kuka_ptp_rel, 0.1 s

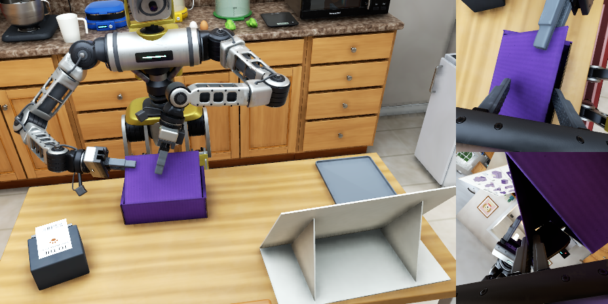R joints 20 47 -31 106 -54 49 -137, 422 -85 129, 17 98 -10, -49 -1 -87, 6. L joints 79 28 -79 111 -107 77 -11, 427 -7 128, 22 -35 -91, -97 1 -24, 70. Torso joints 390. Base. Camera 1408 75 840, -81 10 -57, 13 99 -3

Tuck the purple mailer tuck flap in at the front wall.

R: PTP_REL {A1 -1.34, A2 -0.52, A3 0.75, A4 -0.12, A5 -0.26, A6 0.18, A7 -3.44}
R: GRIP(0.4)
L: PTP_REL {A1 -0.62, A2 0.22, A3 -0.66, A4 1.17, A5 -1.88, A6 -0.51, A7 0.96}
L: GRIP(69.6)
